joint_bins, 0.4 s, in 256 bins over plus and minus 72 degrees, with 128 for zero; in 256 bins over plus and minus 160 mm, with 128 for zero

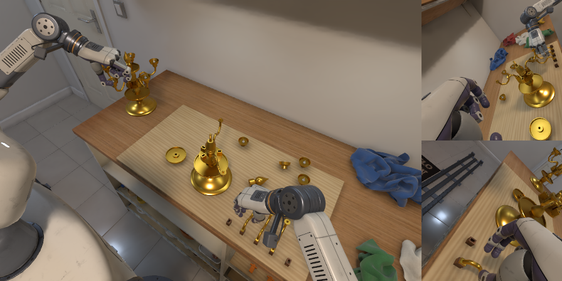R joints 54 64 -52 118 102 -72 -44, 429 -199 953, 5 0 -100, 1 100 0, 26, tips 15 27 124, 23 68 125, 7 67 125, -10 40 66, -21 39 60. L joints 102 81 -72 105 131 -72 -33, 458 300 1195, 13 -27 -96, -43 85 -30, 25, tips 17 -19 106, 17 -74 107, 6 -44 74, -10 -40 66, -21 -39 60. Torso joints 676. Base. Camera 131 -288 1603, 54 40 -74, 59 -81 -1

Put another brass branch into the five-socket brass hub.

122 128 126 128 124 134 124 34 128 132 128 128 123 128 128 123 128 128 128 128 128 128 128 128 128 128 128 128 128 128 66 128 128 128 128 128 128 128 128 128 128 128 128 128 128 128 128 128 128 128
